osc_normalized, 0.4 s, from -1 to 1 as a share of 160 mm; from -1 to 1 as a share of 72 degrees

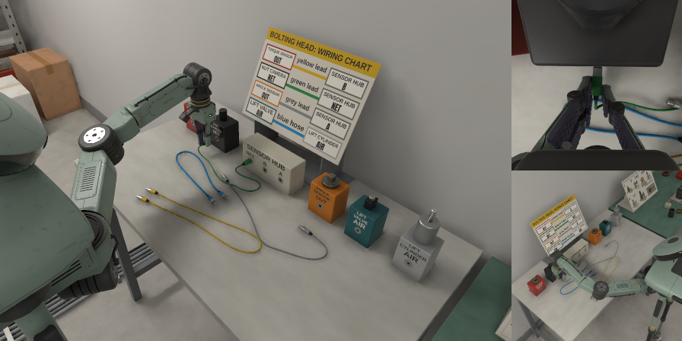R 804 275 60, 4 0 -100, -8 -100 0, 13. Base. Camera 92 -593 801, 59 52 -62, 67 -74 1

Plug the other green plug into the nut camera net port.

[0.000, 0.000, 0.000, 0.000, 0.000, 0.000, 1.00, 0.000, 0.000, 0.000]
